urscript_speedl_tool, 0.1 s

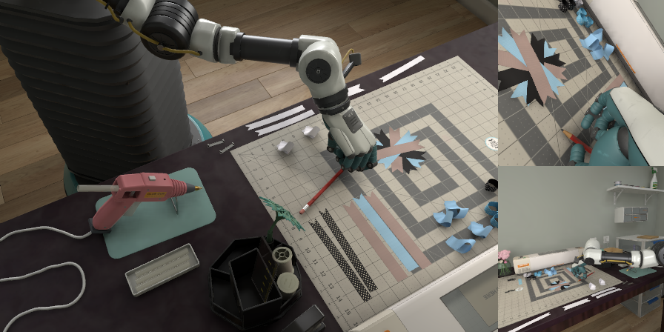R 199 756 535, -8 99 -9, 74 0 -67, 12, tips 17 28 106, 17 65 108, 6 44 74, -10 40 66, -21 39 60. Camera 1532, 0 82 57, 100 0 0

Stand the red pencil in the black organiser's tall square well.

speedl(in_tool([0.000, -0.003, 0.033, 0.00, 0.00, 0.00]), a=5)
rq_move(224)
set_thumb([0.000, 0.000, 0.000])
set_index([0.000, 0.000, 0.000])
set_middle([0.000, 0.000, 0.000])
set_ring([0.000, 0.000, 0.000])
set_little([0.000, 0.000, 0.000])
